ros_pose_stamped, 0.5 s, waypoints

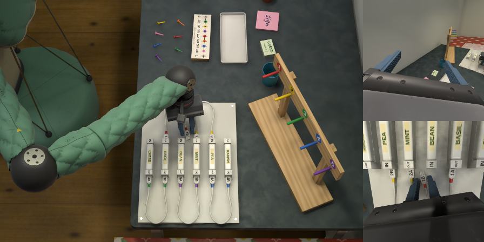R 759 -334 30, 13 -33 -93, -93 -36 0, 22. L 812 211 326, 81 -58 -8, -57 -74 -35, 110. Camera 920 -1088 1702, -10 42 -90, 98 17 -3
right_pose: {position: {x: 0.7589, y: -0.3341, z: 0.0305}, orientation: {x: 0.812, y: -0.555, z: 0.151, w: 0.101}}
right_gripper: {position: 0.0217}
left_pose: {position: {x: 0.8122, y: 0.2114, z: 0.3263}, orientation: {x: 0.648, y: -0.349, z: 0.671, w: 0.088}}
left_gripper: {position: 0.1100}

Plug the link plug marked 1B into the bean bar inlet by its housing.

right_pose: {position: {x: 0.7586, y: -0.3344, z: 0.0282}, orientation: {x: 0.812, y: -0.555, z: 0.150, w: 0.101}}
right_gripper: {position: 0.0000}
left_pose: {position: {x: 0.8119, y: 0.2114, z: 0.3267}, orientation: {x: 0.648, y: -0.348, z: 0.672, w: 0.088}}
